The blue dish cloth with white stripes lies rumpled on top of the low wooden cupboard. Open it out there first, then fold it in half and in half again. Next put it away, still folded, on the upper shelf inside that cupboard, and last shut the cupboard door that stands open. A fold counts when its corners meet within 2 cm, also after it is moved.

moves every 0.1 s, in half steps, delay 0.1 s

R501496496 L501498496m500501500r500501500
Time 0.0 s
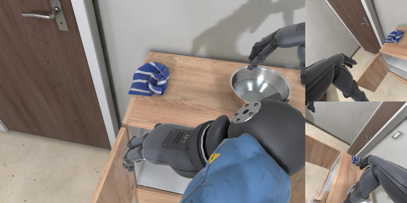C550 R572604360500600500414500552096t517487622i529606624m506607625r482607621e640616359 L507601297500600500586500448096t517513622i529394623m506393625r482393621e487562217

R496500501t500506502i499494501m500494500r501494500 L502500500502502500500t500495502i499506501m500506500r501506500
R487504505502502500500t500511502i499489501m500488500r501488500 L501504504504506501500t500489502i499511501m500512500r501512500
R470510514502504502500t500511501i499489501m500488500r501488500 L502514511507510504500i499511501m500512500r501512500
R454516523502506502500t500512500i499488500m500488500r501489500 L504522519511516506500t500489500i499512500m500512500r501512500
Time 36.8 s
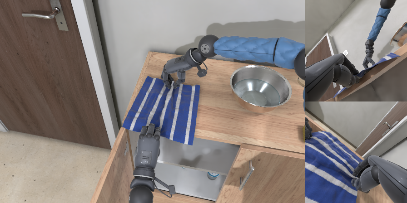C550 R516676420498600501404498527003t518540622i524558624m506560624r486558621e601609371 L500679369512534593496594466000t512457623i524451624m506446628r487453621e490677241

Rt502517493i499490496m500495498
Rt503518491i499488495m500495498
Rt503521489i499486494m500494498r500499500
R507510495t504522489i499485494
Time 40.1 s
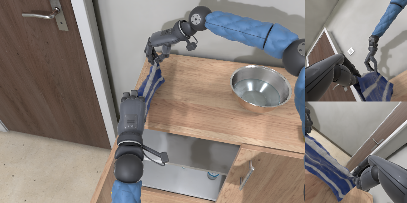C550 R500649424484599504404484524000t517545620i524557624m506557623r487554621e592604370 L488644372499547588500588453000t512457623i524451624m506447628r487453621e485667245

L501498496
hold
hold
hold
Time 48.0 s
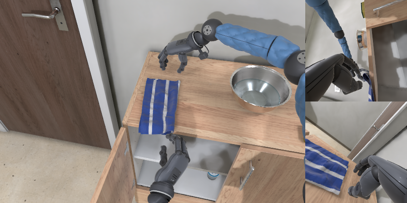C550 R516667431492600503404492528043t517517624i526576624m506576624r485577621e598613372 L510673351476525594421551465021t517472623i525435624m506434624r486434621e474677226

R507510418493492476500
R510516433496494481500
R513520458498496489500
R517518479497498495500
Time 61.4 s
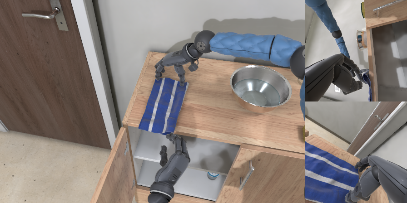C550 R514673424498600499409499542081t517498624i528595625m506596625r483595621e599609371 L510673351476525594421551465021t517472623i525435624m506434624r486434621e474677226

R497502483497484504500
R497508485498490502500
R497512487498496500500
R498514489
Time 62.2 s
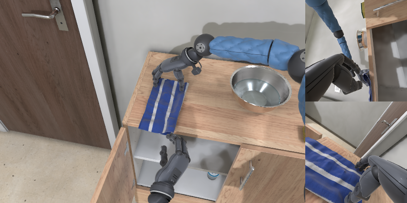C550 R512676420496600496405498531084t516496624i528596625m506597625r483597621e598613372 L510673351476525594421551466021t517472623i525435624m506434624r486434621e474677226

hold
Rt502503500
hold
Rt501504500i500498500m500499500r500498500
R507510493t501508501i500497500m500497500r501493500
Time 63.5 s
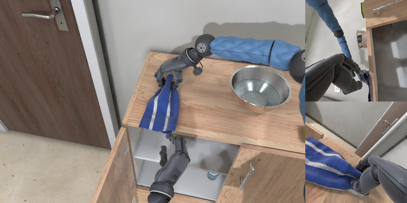C550 R513676419497600495405498530021t518536620i526570624m506577623r484582621e600613372 L510673351476525594421551465021t517472623i525435624m506434624r486434621e474677226

Rt499492503r501490500
Rt499493502m500498501r501493500
hold
Rt499495501r500497500
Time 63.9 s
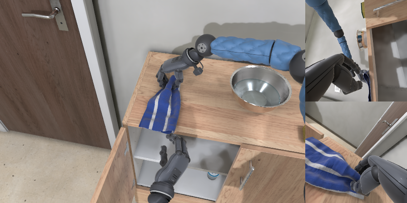C550 R513676419497600495405498530021t518531622i525568624m506569623r486567621e600613372 L510673351476525594421551466021t517472623i525435624m506434624r486434621e474677226

Rm500499501
R501496496t500496501
R503498496499500496500i500501501m500500501r500501500
R504502499500500490500t500496501m500501501r500504500
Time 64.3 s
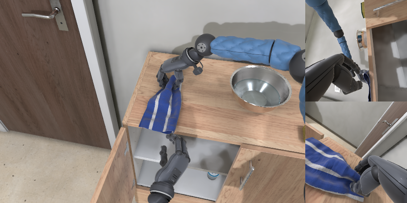C550 R513676419497600495405499530025t517527623i526569624m506568624r486564621e600613372 L510673351476525594421551465021t517472623i525435624m506434624r486434621e474677226

R502502498499502484500m500502501r499506500
R498500498497502477500m500502500
R498500500495500474500i500501500m500503500
R498500500497500477500t500499500
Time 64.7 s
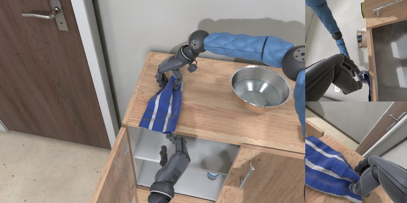C550 R513675419512599493406513530028t517524623i526569625m506569624r485570621e591609372 L510673351475525594421551465021t517472623i525435624m506434624r486434621e474677226

R493502503498500481500
R487502503499500487500m500502501
R479502504498500491500
R476502505498500491500i500504500
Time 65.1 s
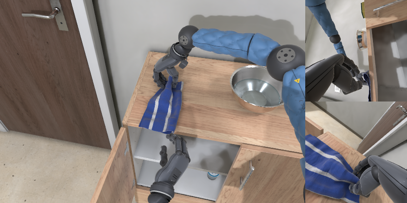C550 R510675420521597491407523530028t517524623i525567624m506569624r485570621e581609371 L510673351475525594421551465021t517472623i525435624m506434624r486434621e474677226

R474502505500500492500i500505500
R477502503499500494500i500505501
R482502500499500496500i500505502m500504502
R486502499499500496500i500505502
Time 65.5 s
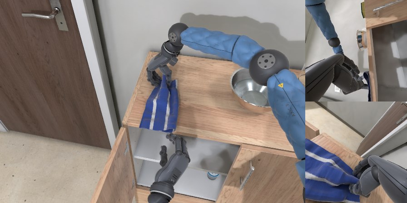C550 R505675422525596490408527529028t517524623i525568624m506569624r485570621e573611370 L510673351475525594421551465021t517472623i525435624m506434624r486434621e474677226

R492502498m500504502
Ri501506501
Rm500504501
Ri501507501
Rt500498500i501509501m500506501r500502500
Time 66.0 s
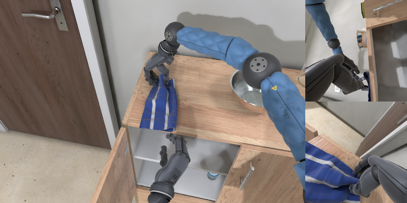C550 R503675422526596490408528529029t517524623i525569625m506570625r485570621e568613369 L510673351475525594421551466021t517472623i525435624m506434624r486434621e474677226

R507504495503500505500t500493500i501515500m500512501r499507500
R511506494504500511500i501516500m500513501
R516508493505500513500i501515500m500512501
R512510492505500513500i501511500m500509501
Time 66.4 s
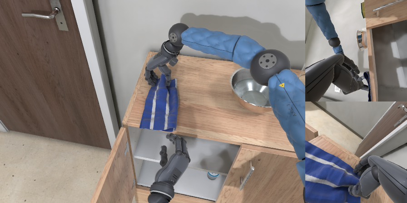C550 R505675422518598493407520530045t517517623i526579624m506578625r485577621e576611370 L510673351476525594421551466021t517472623i525435624m506434624r486434621e474677226

R510510492505500515500
R507512493505502517500i500505500
R507512493505500517500i500502500m500504500
R507510493503500515500t500497500i500502500m500506500r500502500
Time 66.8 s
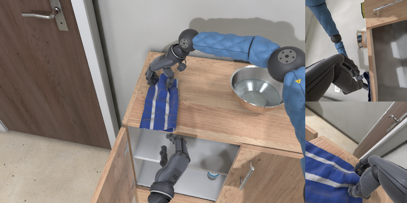C550 R505675421506600497405507531049t517517623i527585624m506580624r485577621e585610372 L510673351476525594421551466021t517472623i525435624m506434624r486434621e474677226

R509508494502500509500i500501500m500505501
R509506494t500495500i500502500m500507501r500505500
R509506496t500494500i500499500
R509506496t500492500m500506501r500504500
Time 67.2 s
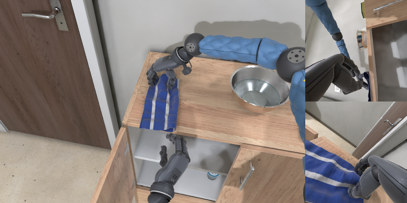C550 R506676421500600499405500531054t517515623i527586624m506584624r484581621e591611372 L510673351476525594421551466021t517472623i525435624m506434624r486434621e474677226

R509506494t500492500m500506501r500503500
R509506494t500492500i500500501m500506501r500503500
R511506494t500492500i500502500m500507500r500504500
R511506494m500505501
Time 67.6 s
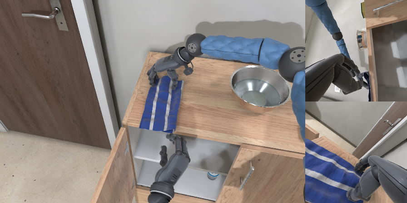C550 R507676421500600499405500531064t517506623i527585625m506589624r484585621e592611372 L510673351476525594421551466021t517472623i525435624m506434624r486434621e474677226

R509506496t500493500i500505500m500507501r500505500
R509506496t500494500i500505500
R509506494t500494499i500505500m500507500r500505500
R509506494t500498500i500504500m500508500r500505500
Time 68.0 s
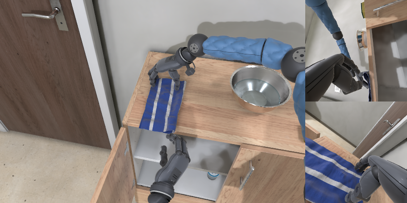C550 R508676420499600499405500531077t517498623i528590625m506593625r484590621e594611372 L510673351476525594421551466021t517472623i525435624m506434624r486434621e474677226

R509506496i500504500m500508500r500505500
R509506496t500501501
Ri500502500
Rt500501500m500502501
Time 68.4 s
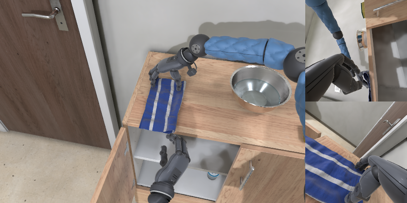C550 R510676420499600499405499531082t517498624i528594625m506599624r483595621e595611372 L510673351476525594421551466021t517472623i525435624m506434624r486434621e474677226

Rm500502501
Rt500505501i500497501m500498501r500496500
Rt500511501i500493500m500496500
Rt500513501i499492500m500495500
hold
R505506497i500496500m500495500r500497500
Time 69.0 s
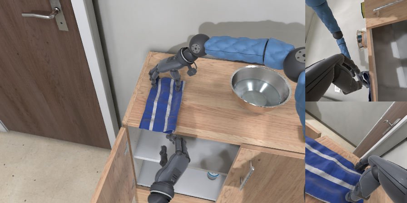C550 R510676420500600499405500531072t516505624i527589625m506597624r483591621e595611372 L510673351475525594421551466021t517472623i525435624m506434624r486434621e474677226

Rt501505500i500498500m500495501r500496500
Rt501503500r500496500
Rt501501500r500497500
Rm500497500r500497500
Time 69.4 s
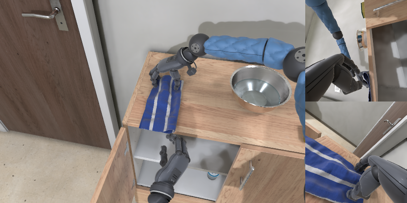C550 R510676420500600499405500530066t516508624i527586625m506594624r484586621e595611372 L510673351476525594421551466021t517472623i525435624m506434624r486434621e474677226

R505506497498500498500t500499499i500501500
R505502497494500491500m500498500
R505496497489500483500
R505492497488500481500i500499500m500497501r500498500
R505492497489500483500t500495500i500504500m500498501r499507500
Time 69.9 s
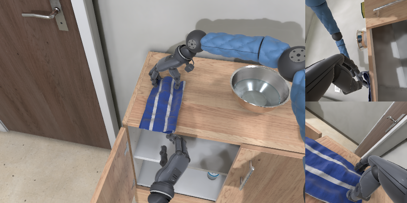C550 R510675420507600494405508530067t516507623i527587625m506593624r484585621e592611372 L510673351476525594421551466021t517472623i525435624m506434624r486434621e474677226

R507494495t500489500i501510500m500504501r499513500
R509498494497500495500t501485500i501515500m500513501r499515499
R513498495t501484498i501513499m500519499r499516499
R511500494m500519499
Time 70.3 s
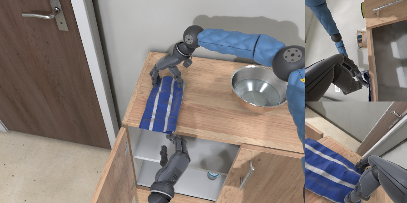C550 R511674420512599490406515529088t517494624i528600625m506598625r483598621e588610372 L510673351476525594421551466021t517472623i525435624m506434624r486434621e474677226

R509502494i500504499m500515498
R509502494
R511502496m500504499
R511500496m500501500
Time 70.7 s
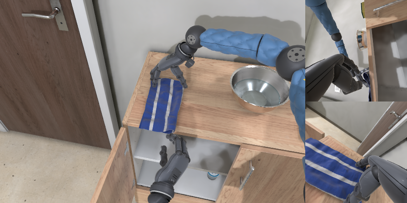C550 R513674419512599490406514529096t517487622i529605624m506615623r482606621e590610372 L510673351476525594421551466021t517472623i525435624m506434624r486434621e474677226

R511500494m500498501
R511500494500502500500m500495501
R511504494503502507500m500493502
R509510496507502516500m500492502
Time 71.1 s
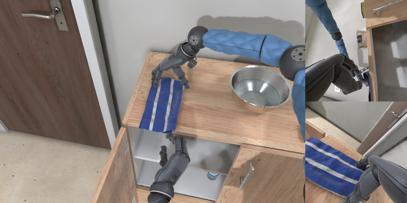C550 R514674419511599490405513530096t517487622i529606623m506615623r482606621e592610372 L510673351476525594421551466021t517472623i525435624m506434624r486434621e474677226

R507512495506502520500m500492502
R509510496507500518500t500503501i500498501m500489501r500498500
R509506496504500511500m500489501
R509502496t500505501i500496501m500493500r500496500
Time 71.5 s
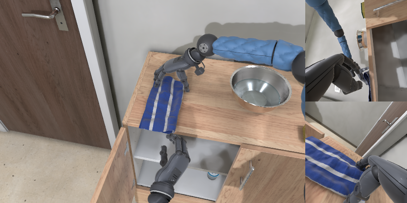C550 R515676419497600496405498531096t517488622i529605624m506607624r482605621e602613372 L510673351476525594421551466021t517472623i525435624m506434624r486434621e474677226

R507500495t500508502i500499501m500499501r500495500
R509500496498498498500t499505501i500498500m500496500r500497500
R509500496t499505501m500498500r500495500
R509500498500498500500t500512502i500495502m500494501
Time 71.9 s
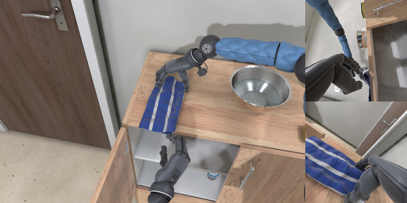C550 R516676418496600495405497530092t517494623i529601625m506604624r483601621e604614372 L510673351476525594421551466021t517472623i525435624m506434624r486434621e474677226

R509500498t500526502i499487503m500491501r500496500
R509500498t501538499i499480503m500487501
R509502498t501535498i499483502r500498500
R509506498500498500500t502527496i499488500m500493500r500497500
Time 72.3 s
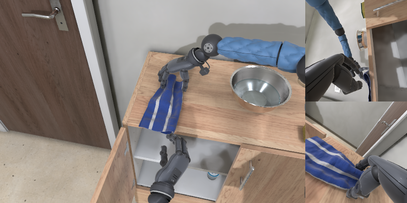C550 R518676418496600495404497529057t517516625i527586628m506593625r483597621e605614372 L510673351476525594421551466021t517472623i525435624m506434624r486434621e474677226

R507504497t502523492i499482495m500483498r501492500
R509504496t501510495i499485495m500485498r501491500
R511504496500498500500t499496500i500494497m500492499
R511500496t498484504m500496501r501489500
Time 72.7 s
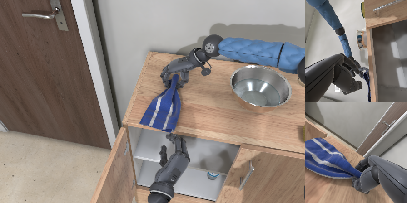C550 R519676418495600495404497528015t519542619i526569624m506578623r484589621e606615372 L510673351476525594421551465021t517472623i525435624m506434624r486434621e474677226

R509498496t498473504i501512501m500504501r501494500
R509500496t499483503i500505501m500498501r501491500
R509500496500498498500t499482502i501508501m500504501r500501500
R509502496t499489501i500501500m500500501r500498500
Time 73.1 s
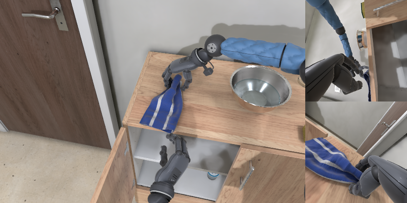C550 R520676418495600495404496527040t518521623i526578625m506578624r484579621e608616372 L510673351476525594421551466021t517472623i525435624m506434624r486434621e474677226

R509502498500498500500t499488500i500502500m500502500r500501500
R511502496t499493500i500497500m500498500r500497500
R511502496i500498500m500497500
R511502496t499502500i500497500m500496500r500497500
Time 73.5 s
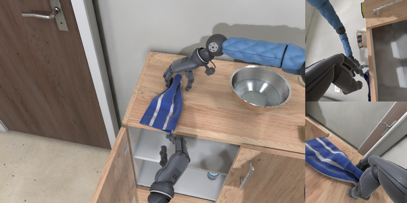C550 R521676418495600495404496526049t517513624i526578625m506579625r485579621e609616372 L510673351476525594421551465021t517472623i525435624m506434624r486434621e474677226

R509502496500498500500t500505500i500497500m500496500r500496500
R509502496i500495500m500495500r500495500
R509502498t500504500r500495500
R509502498502498502500t499504500i499495500m500495500r500495500
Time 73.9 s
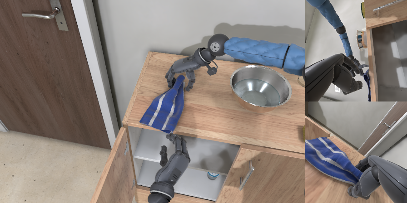C550 R523676418495600495403497525041t518517624i526574625m506574625r485574621e610617371 L510673351476525594421551466021t517472623i525435624m506434624r486434621e474677226

R509502498t499504500i500496500m500496500r500496500
R509502498t499504500
R507502497t499504500
Rt499504500
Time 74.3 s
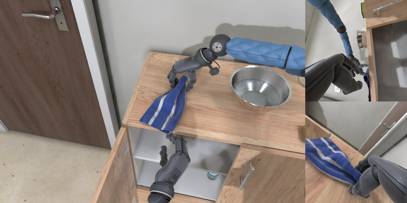C550 R524676418494600495403496524033t518521624i526570625m506570625r485570621e612618371 L510673351476525594421551466021t517472623i525435624m506434624r486434621e474677226

Rt499510498i499493499m500496499r501494500
Rt500520495i499487497m500493498r501493500
Rt501521495i499487497m500492498r501493500
Rt501511497i499493498r500495500
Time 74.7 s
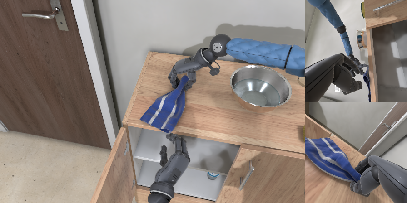C550 R524676418494600495403496524008t518537620i525559623m506563623r486563621e612618371 L510673351476525594421551465021t517472623i525435624m506434624r486434621e474677226

Rt500499501i500499500m500498500r500496500
Rt499494502i500501501m500499501r500496500
Rt499493502m500500501
Rt499495502i500501501r500497500
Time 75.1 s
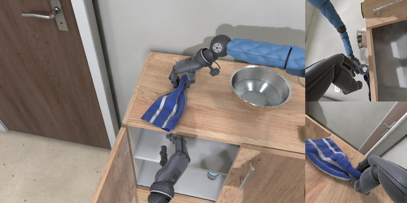C550 R524676418494600496403495524009t517535621i525559623m506561623r486559621e612618371 L510673351476525594421551466021t517472623i525435624m506434624r486434621e474677226

Rt500496502m500500501
Rr500498500
Ri500501501r500499500 Lt500505500i501495500m500495500r500495500
R501500496t500495501i500503501m500503501r500504500 L498496498499500496500
R497500495500498500500t499493501i501506501m500506501r499509500 L496496499498498489500
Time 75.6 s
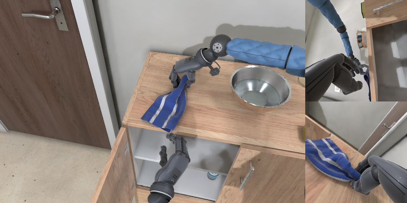C550 R524676418494600496403495524011t517533623i525560624m506561624r487556621e612618371 L510673351476526594422552465025t517474624i525433624m506432624r486432621e474677226

R493500494500496500500t499492501i501507500m500507501 L494496501498498481500r500498500
R491500494500496498500t500493501m500506500r499508500 L492494500495500474500i500499500
R489502492500496498500t500494501m500505500 L490492500494500470500
R486502491500494500500t501495501 L487494501495498466500
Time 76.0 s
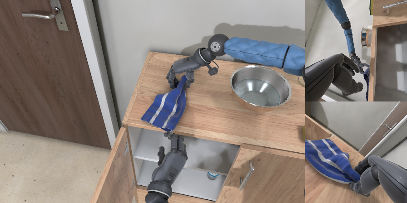C550 R522676418495600496403496522024t516527623i525567625m506567624r486566621e610617372 L509672351480532592431562463030t517477623i526430624m506429624r485429621e475678226

R486502491500494500500m500501500 L487496501493498464500
R485502493500494500500t502499500m500499500 L487494501493500464500
R483504492t503501500 L487492501495500466500
R483504492500496502500t503503500 L489494502493498466500
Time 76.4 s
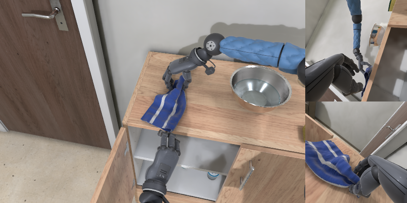C550 R518676417495600495402496518032t515520624i525568625m506569624r486568621e606616372 L506672352490542590453578459031t517477623i526429624m506429624r485429621e477680226

R484502490500494502500t503505500 L487496501493498464500
R484504490500494502500t503507499 L487496501495500466500
R483504492500496502500t502507499 L487496501495500466500
R485502493500496500500t501507499 L487494501493498466500
